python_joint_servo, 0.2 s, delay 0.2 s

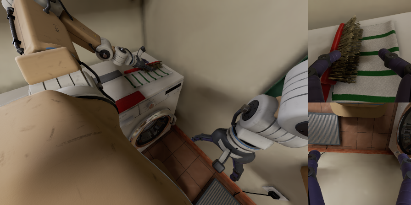R joints 111 -12 -90 97 -84 17 109, 283 14 46, 0 0 -100, 0 100 0, 126, tips 0 -74 146, 0 74 147. L joints 2 117 -45 115 14 -15 -171, 440 574 68, 84 9 -54, 0 -99 -17, 62, tips 0 39 146, 0 -40 147. Torso joints 412. Camera 77 65 427, 40 51 -76, 79 -61 0
right.servo_j([1.940, -0.209, -1.574, 1.687, -1.463, 0.302, 1.911])
right.gripper.move(0.126)
right.move_thumb(0.000, -0.074, 0.146)
right.move_index(0.000, 0.074, 0.147)
left.servo_j([0.037, 2.041, -0.791, 1.999, 0.250, -0.260, -2.987])
left.gripper.move(0.062)
left.move_thumb(0.000, 0.039, 0.146)
left.move_index(0.000, -0.040, 0.147)
torso.move(0.412)

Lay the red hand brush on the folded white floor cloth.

left.servo_j([0.033, 2.037, -0.782, 1.987, 0.244, -0.253, -2.985])
left.move_thumb(0.000, 0.040, 0.146)
left.move_index(0.000, -0.039, 0.147)
